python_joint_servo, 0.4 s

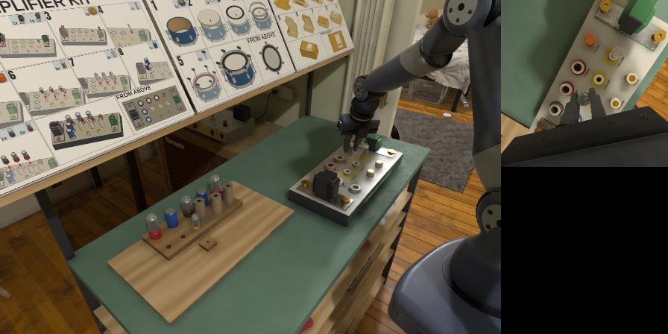R joints 16 39 87 -5 39 -164, 554 -153 138, 22 -12 -97, -47 -88 0, 20. Torso joints 542. Base. Camera -27 611 647, 71 -46 -54, -56 -83 -2
arm.servo_j([0.277, 0.686, 1.517, -0.083, 0.688, -2.869])
arm.gripper.move(0.020)
torso.move(0.542)
base.move(0.000, 0.000, 0.000)

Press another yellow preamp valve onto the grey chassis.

arm.servo_j([0.351, 0.767, 1.486, -0.091, 0.641, -2.878])
arm.gripper.move(0.009)
